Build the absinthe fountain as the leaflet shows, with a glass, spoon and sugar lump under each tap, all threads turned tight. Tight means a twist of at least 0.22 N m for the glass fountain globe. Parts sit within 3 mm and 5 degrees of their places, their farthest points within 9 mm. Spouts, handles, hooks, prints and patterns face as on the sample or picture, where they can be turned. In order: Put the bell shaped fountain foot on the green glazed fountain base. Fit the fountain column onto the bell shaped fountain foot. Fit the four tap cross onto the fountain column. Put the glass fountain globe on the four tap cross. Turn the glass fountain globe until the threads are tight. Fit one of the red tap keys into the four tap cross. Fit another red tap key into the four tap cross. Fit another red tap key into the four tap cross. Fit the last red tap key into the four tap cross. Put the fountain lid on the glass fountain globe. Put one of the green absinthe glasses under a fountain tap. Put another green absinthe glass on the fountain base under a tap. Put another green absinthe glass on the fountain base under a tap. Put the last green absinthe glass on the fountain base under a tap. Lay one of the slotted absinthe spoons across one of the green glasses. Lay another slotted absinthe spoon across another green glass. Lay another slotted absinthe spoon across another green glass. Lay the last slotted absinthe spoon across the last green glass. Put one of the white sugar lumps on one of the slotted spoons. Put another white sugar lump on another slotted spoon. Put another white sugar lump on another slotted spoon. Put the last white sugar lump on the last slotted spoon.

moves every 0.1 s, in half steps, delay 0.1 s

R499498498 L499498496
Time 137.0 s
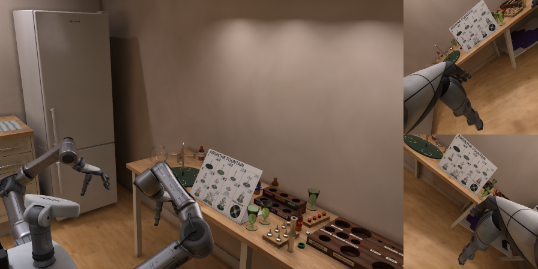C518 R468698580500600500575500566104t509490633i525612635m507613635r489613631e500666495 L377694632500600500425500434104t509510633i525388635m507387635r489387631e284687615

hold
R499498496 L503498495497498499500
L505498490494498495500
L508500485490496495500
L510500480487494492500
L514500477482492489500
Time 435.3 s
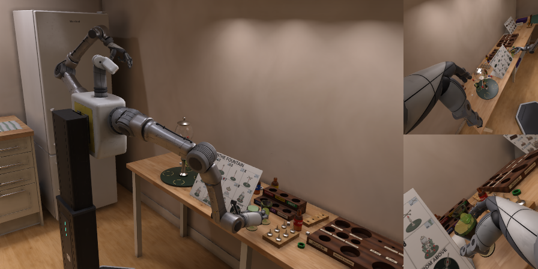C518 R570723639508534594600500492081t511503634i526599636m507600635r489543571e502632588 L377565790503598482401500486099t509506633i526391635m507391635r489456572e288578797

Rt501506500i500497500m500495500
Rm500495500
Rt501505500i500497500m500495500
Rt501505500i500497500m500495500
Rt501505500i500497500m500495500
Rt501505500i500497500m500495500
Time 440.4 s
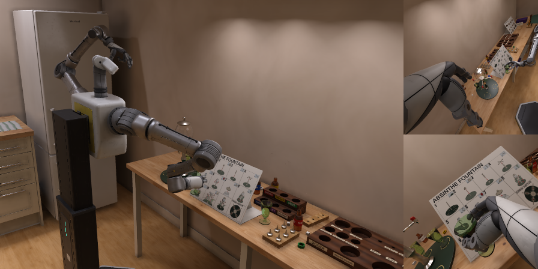C518 R495708706496534594600500504047t513519634i526584635m507581635r489547560e509635605 L376565790503598482401500486099t509506633i526391635m507391635r489456572e288578797

R431496583500496500500t501532491e502552582
R429496582500496500500t501532492e495554583
R429494582500496500500t501532492e488554589
R429496582t501532491e484552592
R431494583500496500500t501532491e478548591
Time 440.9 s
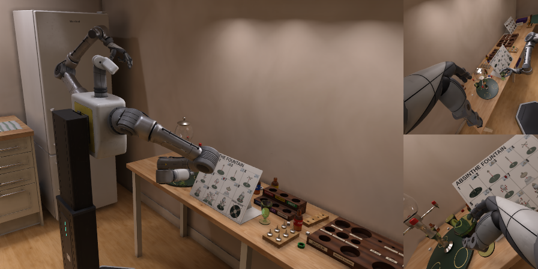C518 R474708731493534594600500507047t513519634i526584635m507581635r489547560e508653633 L376565791503598482401500486099t509506633i526391635m507391635r489456572e288578797

R431496583t501532491e474544591
R429496582502496501500t500532491e466542592
R430496580t500532492e463538591
R432494581500496500500t500532492e457534588
R430494580t500532491e454528587
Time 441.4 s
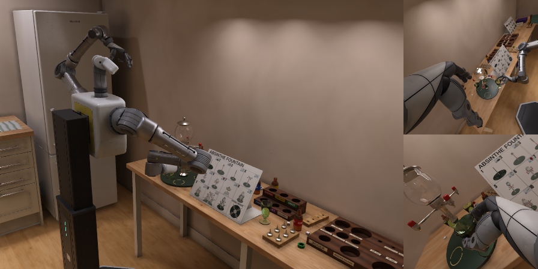C518 R455707755491534594600500510047t513519634i526584635m507581635r489547560e498664657 L376565791503598482401500486099t509506633i526391635m507391635r489456572e288578797

R430494580500496500500t500532491e449524587
R430496580t500532491e446522585
R431494583500496500500t500532492e441518581
R432494581500496500500t500532492
R436498581500496500500t500532492e427536548
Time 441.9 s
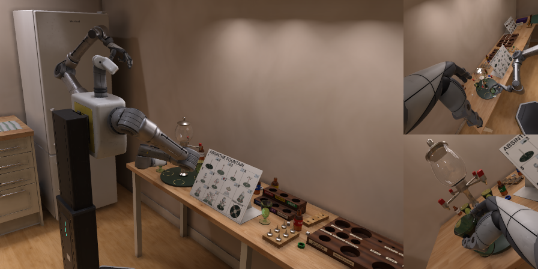C518 R436707779488534593599500513047t513519634i526584635m507581635r489547560e483670679 L376565791503598482401500486099t509506633i526391635m507391635r489456572e288577797

R446500579500496500500t500532491e423552524
R472506566500496500500t500532491e443532518
R501512551500496500500t500532491e473506521
R536520532500496500500t500532492e506492507
R564526514500496500500t500532492i499484498e528486491
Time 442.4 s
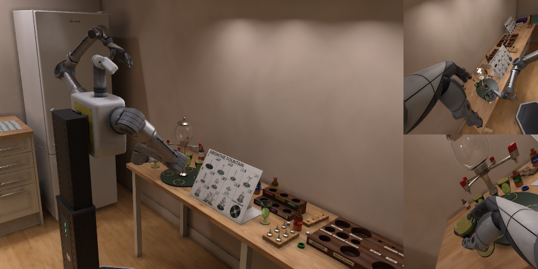C518 R429709796485535593599500516047t513519634i526584635m507581635r489547560e471677685 L376565791503598482401500486099t509506633i526391635m507391635r489456572e288577797

R581528495500496500500t500532492e542484475
R582524485t500532491e543486469
R565518484500498500500t500532491
R543510489t500532491
R519504493t500532491
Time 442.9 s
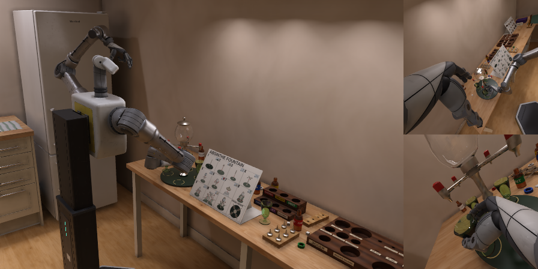C518 R448716795483535592598500518047t513519634i526584636m507581635r489547560e480673679 L377565790503598482401500486099t509506633i526391635m507391635r489456572e288577797

Rt500532491
Rt500532491
Rt500532491
R502496496t500532492
Rt500532492
